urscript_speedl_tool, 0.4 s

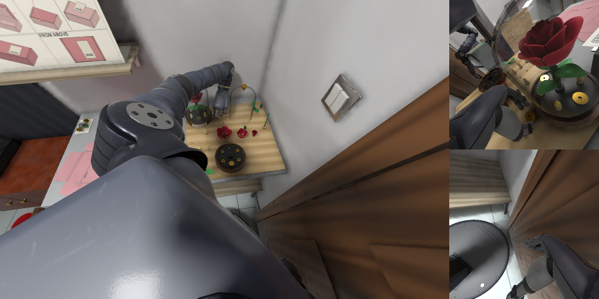R 183 730 -128, -34 90 -27, 60 43 68, 96, tips 15 -12 123, 21 106 124, 4 106 125, -13 107 122, -28 104 102. L -46 613 574, -12 99 2, 18 0 98, 32, tips 15 -23 125, 23 -70 125, 6 -71 126, -10 -40 66, -22 -39 60. Base. Head 51 60. Camera 1458, 0 87 50, 100 0 0

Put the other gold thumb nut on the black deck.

speedl(in_tool([0.000, 0.000, 0.000, 0.00, 0.00, 0.00]), a=5) # right
rq_move(0) # right
set_thumb([0.000, 0.000, 0.000]) # right
set_index([0.000, 0.000, 0.000]) # right
set_middle([0.000, 0.000, 0.000]) # right
set_ring([0.000, 0.000, 0.000]) # right
set_little([0.000, 0.000, 0.000]) # right
speedl(in_tool([-0.004, -0.002, 0.040, 0.00, 0.00, 0.00]), a=5) # left
rq_move(169) # left
set_thumb([0.000, 0.000, 0.000]) # left
set_index([0.000, 0.000, 0.000]) # left
set_middle([0.000, 0.000, 0.000]) # left
set_ring([0.000, 0.000, 0.000]) # left
set_little([0.000, 0.000, 0.000]) # left
set_base([0.000, 0.000, 0.000])
set_head([0.00, 0.00])
